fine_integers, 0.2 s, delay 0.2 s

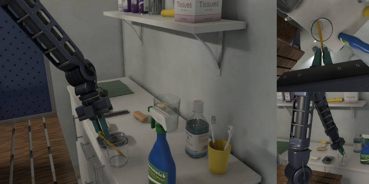R 284 388 139, 36 19 -91, 47 81 35, 10. Camera 1078 203 586, -87 35 -34, 38 92 -3
28424,38820,13875,7904,26974,4125,976

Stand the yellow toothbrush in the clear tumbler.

28304,38852,13659,7796,27018,4172,3574
